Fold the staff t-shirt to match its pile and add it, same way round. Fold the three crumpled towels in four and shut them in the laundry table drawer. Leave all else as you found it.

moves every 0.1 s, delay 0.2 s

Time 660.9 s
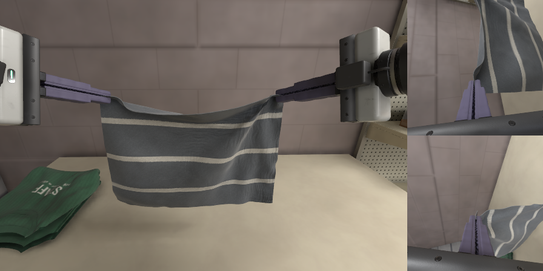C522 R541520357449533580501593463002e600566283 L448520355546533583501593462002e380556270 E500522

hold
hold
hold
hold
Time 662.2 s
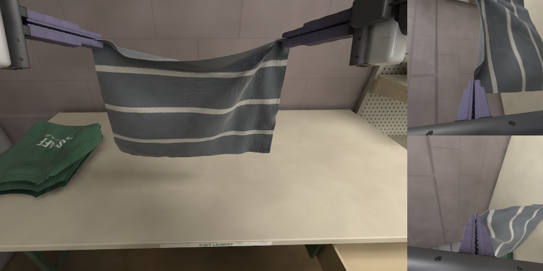C538 R541513358449533580501593463002e600560285 L448514357546533582501593462002e380550272 E500538

hold
hold
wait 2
R501508495499499501500 L499507496499500500500
R502516490497499501500 L498514491497501499500
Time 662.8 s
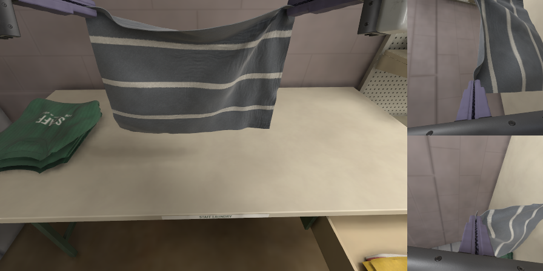C540 R541513359449533580501593463002e600559285 L448513357546533582501593462002e380549273 E500540

R503518489496499501500 L498516488496502499500
R503517489496499500500 L497516488497503499500
R503518489496499500500 L497516489497502499500
R503518489496498501500 L498516489496502499500
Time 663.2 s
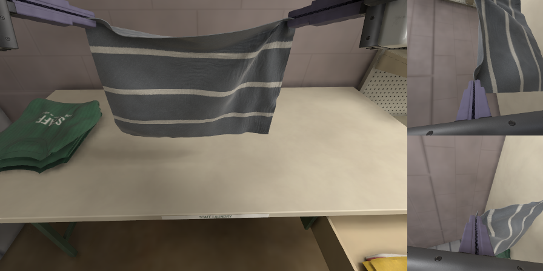C540 R542519355448535578500591459002e602564282 L447518353548536580501591459002e376552268 E500540

R503518489496498501500 L498516489496502500500
R503518489497499500500 L498516489497502500500
R502517491497500500500 L498516491497501499500
R501517492497500500500 L499515492497501500500
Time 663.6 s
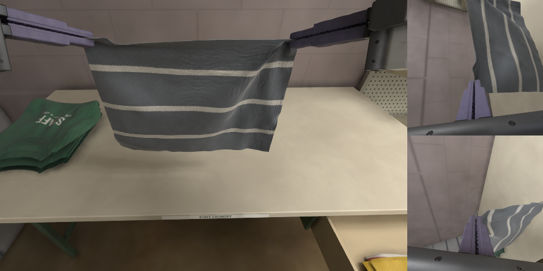C540 R543527350446539574501589454002e604569277 L446525348550539577501589454002e373554261 E500540

R502516493497500500500 L499515493497500500500
R502516493497500500500 L499515493497500500500
R501516493 L499515493
R501516493498500500500 L499515493498500500500
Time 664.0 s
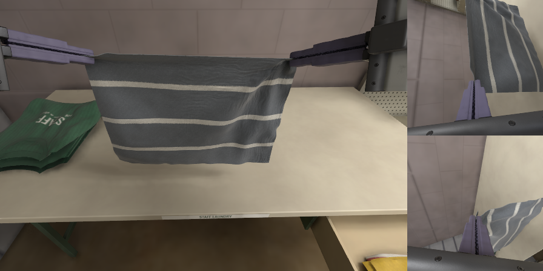C540 R544534346446542573500587451002e606573273 L446532345551542575501587451002e370555256 E500540

R501516493497500500500 L499515493497500500500
R501517495497500499500 L499514495497500500500
R501517502498500499500 L499516502
R501518509498500500500 L499518509498500501500
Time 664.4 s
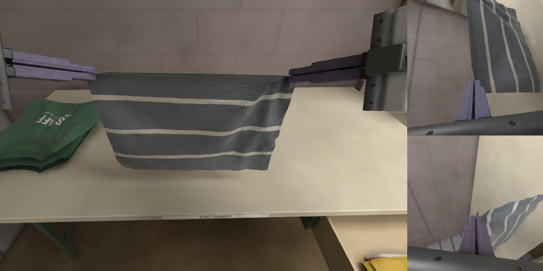C540 R544541343445544571501585448002e607577269 L446539342552544573501585448002e368556251 E500540

R500519513 L499519513
R500518514498500500500 L499519514498499500500
R500518513 L499519513498499500500
R500518513499500500500 L499518513
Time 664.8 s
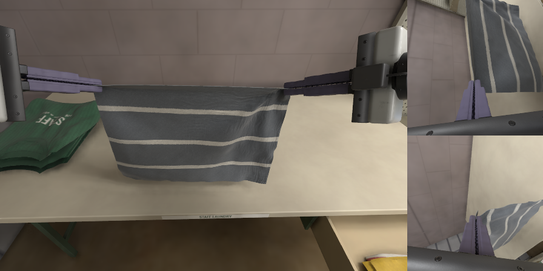C540 R544550347445546570501584446002e606581267 L445547346552546572501584446002e369559252 E500540

R500516513499500500500 L498516514499500500500
R500513514 L499514514
R500512514 L499512515
R501512514 L499512515
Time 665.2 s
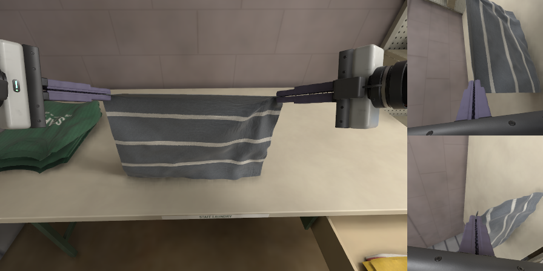C540 R544557353445547569501583444002e604584266 L445554352552547571501583444002e371563254 E500540

R501513514 L499512515
R500512513499501500500 L499512514
R500507508 L498508508
L499502502
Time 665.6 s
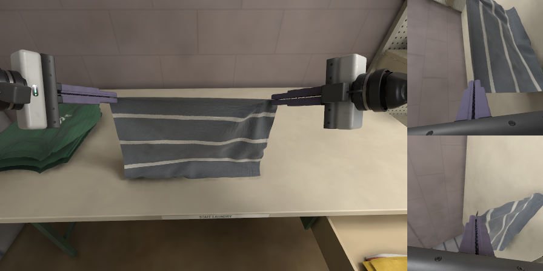C540 R544563360445548569501583444002e602585266 L445560358552548571501583444002e374566257 E500540

hold
hold
L500500500499500500500
hold
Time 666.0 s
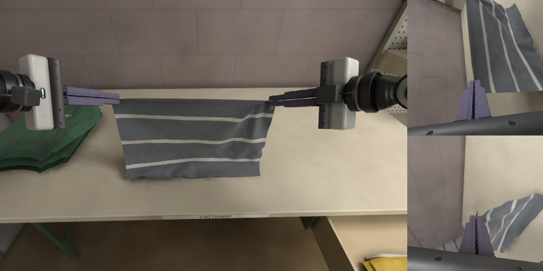C540 R544564361446548569501582443002e602585267 L445561360552547571501583444002e374566257 E500540

R501501500 L499501501
R500505505 L499505506
R500510511 L499510511
R500513514 L499513515
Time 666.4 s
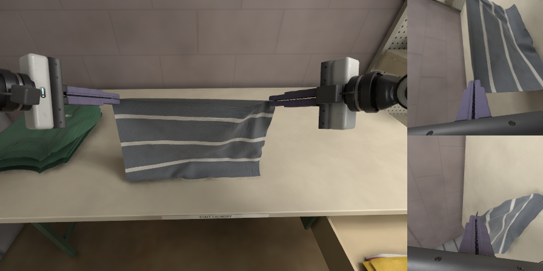C540 R544564361446548569501582443002e601585267 L445561360552548571501583444002e375566258 E500540

R500513514 L499514515
R500512514 L499513515
R500512514 L499513515499499501500
R500512514499500500500 L498513515
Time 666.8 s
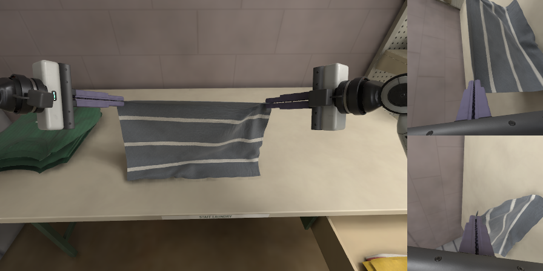C540 R543569367446548569501582443002e599586268 L445567367552548571501582443002e378569261 E500540

R500512514 L499512515
R500512514 L499512515
R501512515 L499512515
R501512515 L499512516
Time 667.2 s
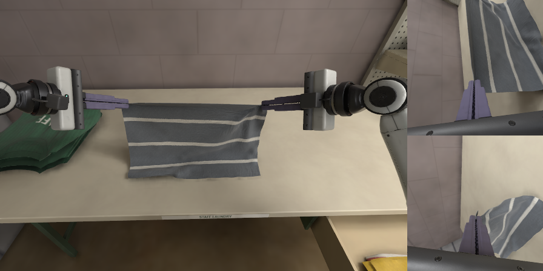C540 R543575374445549568501582443002e596587270 L445573373551549571501582443002e382571264 E500540

R500512515 L499512516
R500511515 L499512516
R500511515 L499511516
R500511515 L499512515
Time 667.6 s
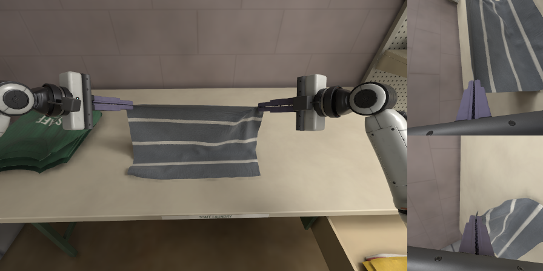C540 R543580380445549568501582443002e594586272 L445578380551549570501582443002e386573268 E500540

R500511515 L498513515
R501511516 L499512516
R500511516 L499511516
R500511515 L499510515
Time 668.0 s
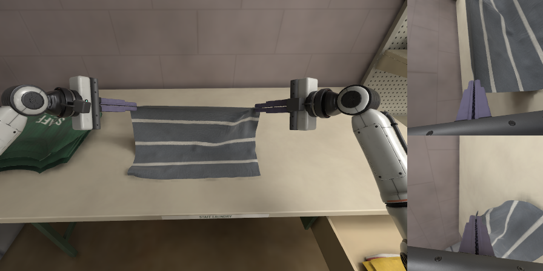C540 R543585386445549568501582443002e591586274 L445583386551549570501582443002e389574271 E500540

R500509514 L498509515
R500508514 L498508515500500500500
R501508515 L499508514
R501508514 L499509514
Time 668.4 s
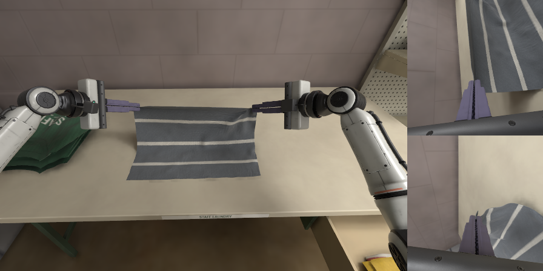C540 R543590394445549568501582443002e587584279 L444588394552549571501582443002e395574276 E500540

R500508514 L499508515
R500508515 L499508515
R500508514 L499508514
R501505508 L499505508
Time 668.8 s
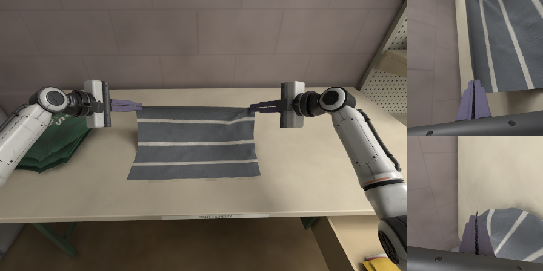C540 R543594400445549568501582443002e583580283 L444592401552549570501582443002e400573281 E500540

L499502503
R500500500
hold
hold
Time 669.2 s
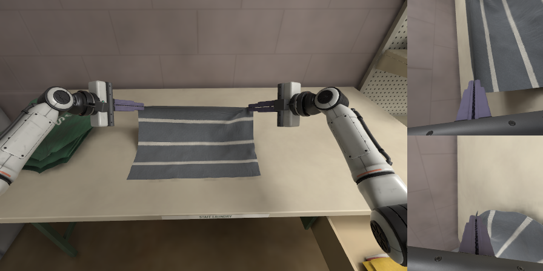C540 R543595403445549568501582443002e582579284 L444594404552549570501582443002e402573282 E500540

hold
hold
R501499493499500500500 L499499492499500500500
R501498487498500500500 L499497485498500500500
R501498484498500500500 L500496481497500500500
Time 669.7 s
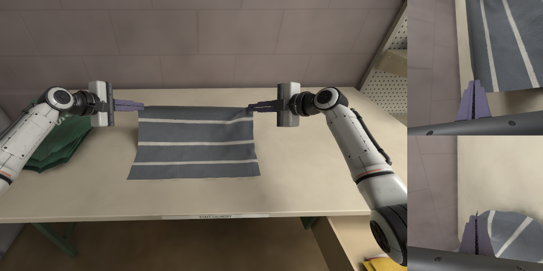C540 R543595403446549568501582443002e582580283 L444593403552549570501582443002e401573281 E500540

R501498485497500500500 L500497482497500500500
R501498485497500500500 L500498482497500500500
R501498485497500500500 L499498482497500500500
R501498485 L499497482497500500500
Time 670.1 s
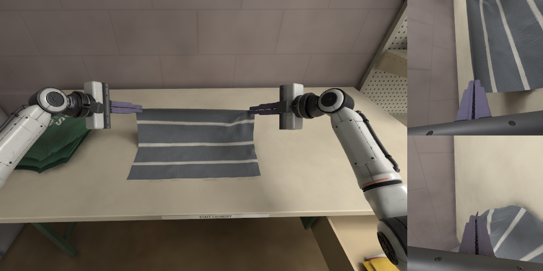C540 R543594397446551567501580440002e585583280 L444592396552551569501580440002e396574277 E500540

R501498485498500500500 L500498482
R501503485497500500500 L500503483497500500500
R501508486497500500500 L499509484497500500500
R501510487497500500500 L500512485497500500500
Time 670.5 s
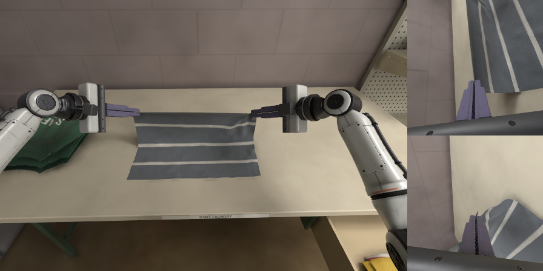C540 R543594390446553565501578437002e588585276 L444591388551553567501578437002e391575272 E500540

R501510487497500500500 L500512485497500500500
R501510487497500500500 L500511485497500500500
R501511487497500500500 L500512485496500500500
R501510487497500500500 L499511485496500500500
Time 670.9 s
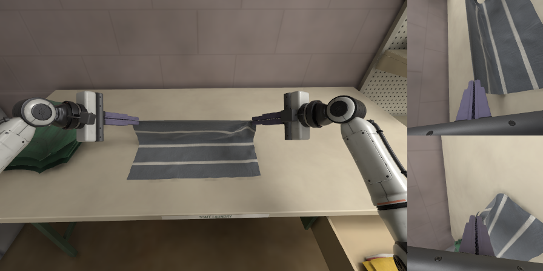C540 R543598384446556563501575434002e590588272 L444596382552556565501575434002e388577267 E500540

R501510487497500500500 L500511485497500500500
R501510487497500500500 L500511485497500500500
R501511487497500500500 L500512485497500500500
R500511487498500500500 L500513486498500500500
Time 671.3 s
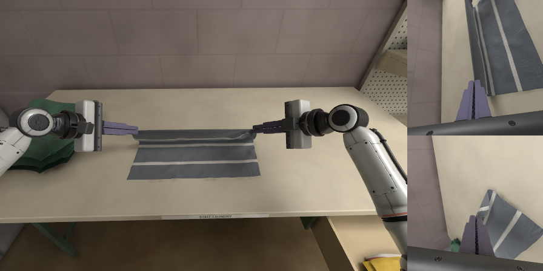C540 R543603378446559560501572431002e592591268 L444601375552559562501572431002e385578263 E500540

R500512487498500500500 L500513486
R501512487 L500513486498500500500
R501512488499499500500e507505488 L500513487
R500512488498500500500e507504489 L500513487
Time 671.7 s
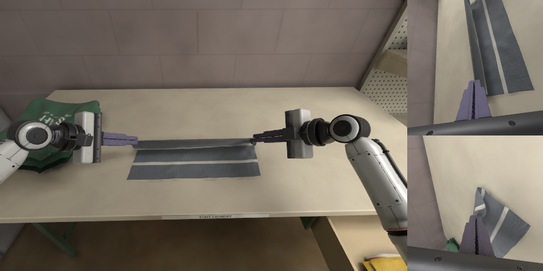C540 R543608373446561559501570429002e593594263 L444606369552560561502570429002e383579258 E500540

R500512487498500500500 L500513487499500500500
R501512487 L500513487498500500500
R501512488499500500500 L500514487
R500512488498500500500 L500514487498500500500
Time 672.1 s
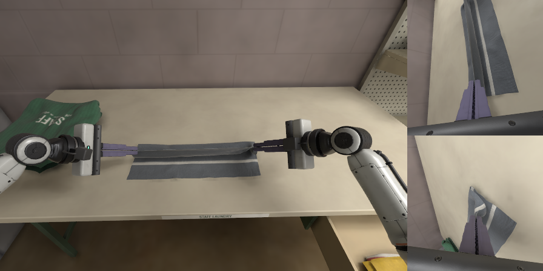C540 R543613367446562557501569427002e596596258 L445612363552561560502569428002e381580253 E500540

R500511488 L500513487
R501512487499500500500 L500513487
R501511488499500500500 L500512488499500500500
R501507493 L500507492
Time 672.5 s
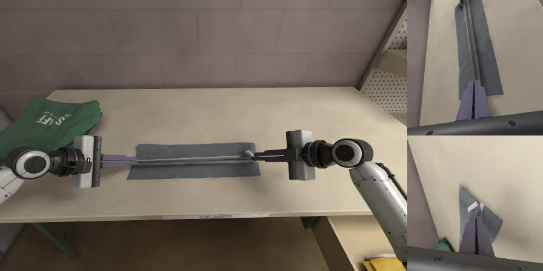C540 R543618362446563556501568426002e597598253 L445618357552562558502568426002e379581248 E500540

hold
hold
hold
hold
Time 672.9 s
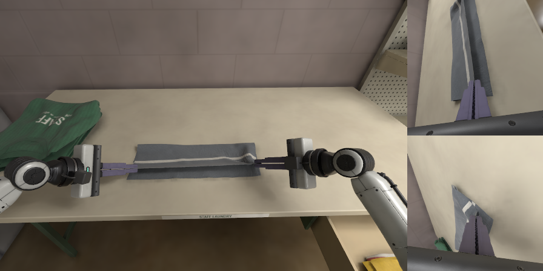C540 R543621359446563556501567426002e597599251 L445620354552563558502567426002e379581247 E500540

R500500500500500500514 L499500500500500500514
hold
hold
hold
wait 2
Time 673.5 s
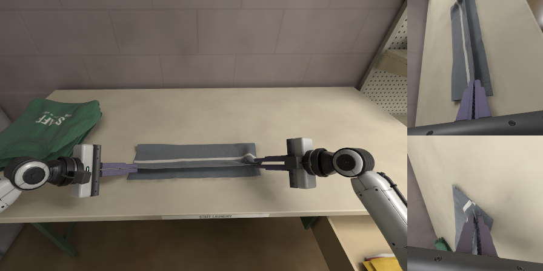C540 R544621359446563556501567426016e597599251 L444620355552563558502567426016e379581247 E500540

hold
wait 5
R504493496 L496494495
R509487491 L492488491
R510485489 L490485489
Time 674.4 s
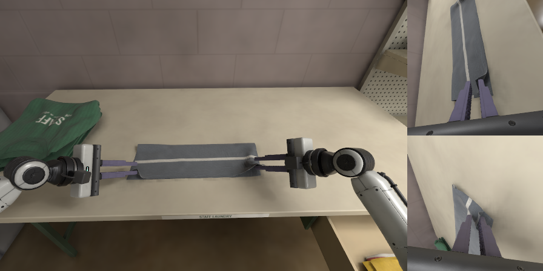C540 R544620359446563556501567426016e598599251 L444620354552563558502567426016e378580246 E500540

R510486489 L491486489
R510486489 L491485489
R509486490 L491486489
R506491494 L495491494
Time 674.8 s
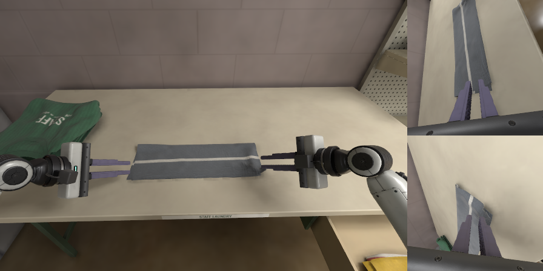C540 R548614354446563556501567426016e602597247 L440614350552563558502567426016e373574242 E500540

hold
L500501500
hold
R498499501500500499484 L500500500499500500534
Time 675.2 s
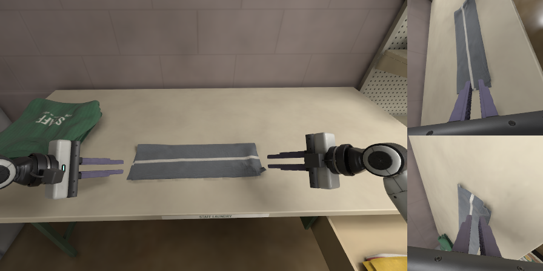C540 R550611352446563556501567426016e604596247 L438610347552563558502567426016e371572240 E500540

R494497504499500493500 L504498503496499501500
R490495506498499486500 L508498506492499501500
R489494508497499482500 L510497508491500501500
R489493508497500482500 L510497508490500502500
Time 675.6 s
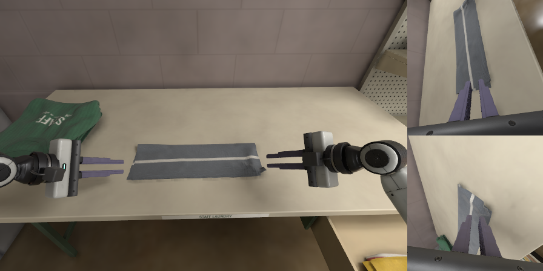C540 R548610353451567555506566425010e603594253 L440610348551566556502564423037e373573245 E500540

R489492507498500482500 L510497507490499502500
R489493507498500483500 L510497506491499501500
R490492508498500483500 L510497506491499501500
R490492508498499482500 L510497507490499501500
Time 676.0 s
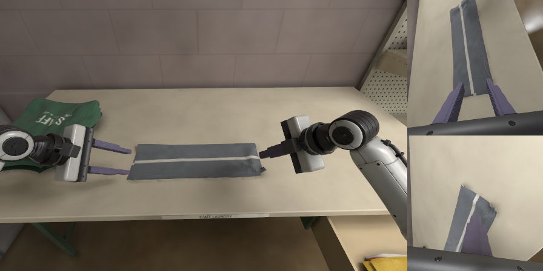C540 R543607356471580552524559423000e597588267 L444609351549574545501552414050e379575256 E500540

R489492507497499482500 L510497507490500501500
R490493507497500482500 L510498507491500501500
R490502508498500483500 L511503509491499502500
R490512509498499483500 L511509511491499502500
